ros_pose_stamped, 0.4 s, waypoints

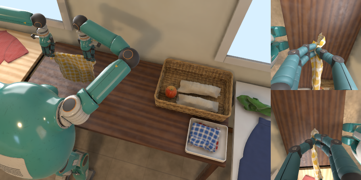R 414 -146 1101, -1 -11 -99, -100 2 0, 0, tips 0 -6 146, 12 4 147, -12 3 148. L 411 109 1064, 0 0 -100, 100 1 0, 0, tips 0 7 146, 12 -7 146, -12 -5 147. Base. Camera -381 -610 2050, 56 15 -81, 28 -96 2
right_pose: {position: {x: 0.4145, y: -0.1461, z: 1.1015}, orientation: {x: 0.698, y: -0.714, z: 0.036, w: 0.039}}
right_gripper: {position: 0.0000}
right_thumb: {thumb_x: 0.0000, thumb_y: -0.0061, thumb_z: 0.1463}
right_index: {index_x: 0.0115, index_y: 0.0037, index_z: 0.1466}
right_middle: {middle_x: -0.0115, middle_y: 0.0034, middle_z: 0.1480}
left_pose: {position: {x: 0.4107, y: 0.1092, z: 1.0644}, orientation: {x: 0.705, y: 0.709, z: 0.001, w: 0.001}}
left_gripper: {position: 0.0000}
left_thumb: {thumb_x: 0.0000, thumb_y: 0.0073, thumb_z: 0.1458}
left_index: {index_x: 0.0115, index_y: -0.0070, index_z: 0.1465}
left_middle: {middle_x: -0.0115, middle_y: -0.0050, middle_z: 0.1467}
base: {forward: 0.0000, left: 0.0000, turn_left: 0.000}

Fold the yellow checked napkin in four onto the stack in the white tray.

right_pose: {position: {x: 0.4085, y: -0.1471, z: 1.1005}, orientation: {x: 0.698, y: -0.714, z: 0.037, w: 0.039}}
right_thumb: {thumb_x: 0.0000, thumb_y: 0.0040, thumb_z: 0.1418}
right_index: {index_x: 0.0115, index_y: -0.0035, index_z: 0.1436}
right_middle: {middle_x: -0.0115, middle_y: -0.0058, middle_z: 0.1435}
left_pose: {position: {x: 0.4037, y: 0.1103, z: 1.0624}, orientation: {x: 0.705, y: 0.709, z: 0.002, w: -0.001}}
left_thumb: {thumb_x: 0.0000, thumb_y: 0.0003, thumb_z: 0.1429}
left_index: {index_x: 0.0115, index_y: -0.0016, index_z: 0.1443}
left_middle: {middle_x: -0.0115, middle_y: 0.0012, middle_z: 0.1444}
base: {forward: 0.0000, left: -0.0001, turn_left: 0.000}
